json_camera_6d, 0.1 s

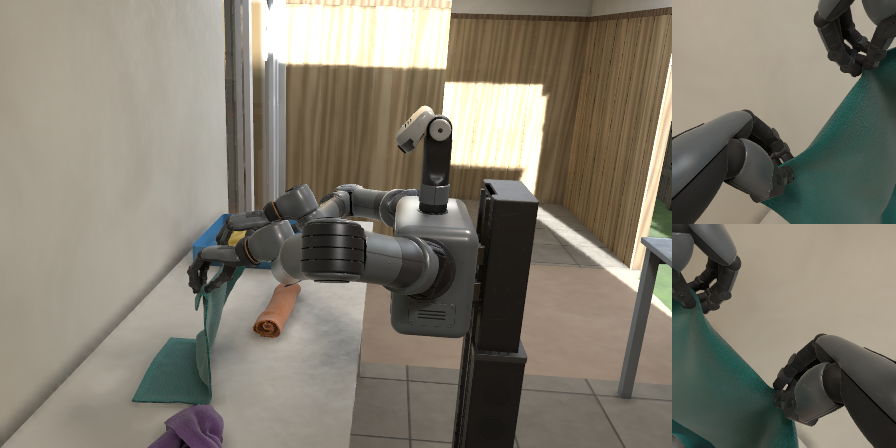R -265 76 1463, -44 84 31, -89 -35 -29, 0, tips 17 43 121, 25 59 125, 6 57 125, -13 51 121. L -286 140 1300, -43 85 31, 83 51 -22, 1, tips 18 -44 121, 25 -61 124, 6 -62 125, -13 -55 121. Base. Camera 1605, 3 -95 -30
{"right": {"position": [-0.265, 0.076, 1.463], "rotation": [0.138, 0.404, -0.904, -0.890, -0.351, -0.292], "gripper": 0.000, "thumb": [0.017, 0.043, 0.121], "index": [0.025, 0.059, 0.125], "middle": [0.006, 0.057, 0.125], "ring": [-0.013, 0.051, 0.121]}, "left": {"position": [-0.286, 0.140, 1.300], "rotation": [0.345, -0.165, 0.924, 0.834, 0.505, -0.221], "gripper": 0.001, "thumb": [0.018, -0.044, 0.121], "index": [0.025, -0.061, 0.124], "middle": [0.006, -0.062, 0.125], "ring": [-0.013, -0.055, 0.121]}, "base": [0.000, 0.000, 0.000]}

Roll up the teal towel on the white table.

{"right": {"position": [-0.265, 0.075, 1.463], "rotation": [0.138, 0.405, -0.904, -0.890, -0.350, -0.293], "gripper": 0.000, "thumb": [0.021, 0.069, 0.107], "index": [0.023, 0.038, 0.116], "middle": [0.006, 0.047, 0.120], "ring": [-0.013, 0.052, 0.121]}, "left": {"position": [-0.286, 0.140, 1.300], "rotation": [0.345, -0.164, 0.924, 0.834, 0.505, -0.221], "gripper": 0.000, "thumb": [0.021, -0.068, 0.108], "index": [0.023, -0.042, 0.116], "middle": [0.006, -0.051, 0.120], "ring": [-0.013, -0.055, 0.121]}, "base": [0.000, 0.000, 0.000]}
